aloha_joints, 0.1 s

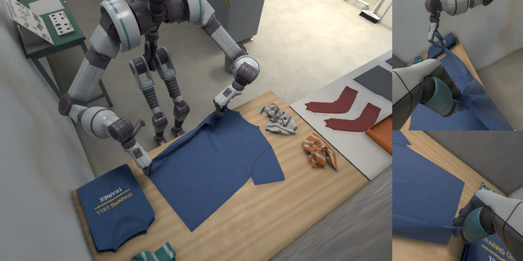R joints 20 48 4 123 40 -80 21, 581 -406 893, -5 0 -100, 100 2 -5, 0, tips 20 54 153, 32 63 155, 6 61 153. L joints 50 31 -26 120 73 -95 -34, 546 78 954, -1 0 -100, -3 100 0, 1, tips 20 -44 154, 28 -65 155, 5 -64 155. Torso joints 490. Base. Camera 1143 -495 1971, -46 32 -83, 57 82 0
[0.874, 0.542, -0.462, 2.092, 1.276, -1.666, -0.589, 0.00, 0.020, -0.044, 0.154, 0.028, -0.065, 0.155, 0.005, -0.064, 0.155, 0.344, 0.829, 0.061, 2.142, 0.702, -1.397, 0.363, 0.00, 0.020, 0.054, 0.153, 0.032, 0.063, 0.155, 0.006, 0.061, 0.153, 0.490, 0.000, 0.000, 0.000]

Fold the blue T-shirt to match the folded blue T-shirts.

[0.888, 0.535, -0.470, 2.037, 1.269, -1.651, -0.631, 0.00, 0.025, -0.078, 0.141, 0.029, -0.041, 0.146, 0.006, -0.055, 0.150, 0.378, 0.828, 0.033, 2.111, 0.714, -1.404, 0.352, 0.00, 0.025, 0.081, 0.141, 0.028, 0.042, 0.145, 0.007, 0.055, 0.150, 0.490, 0.000, 0.000, 0.000]
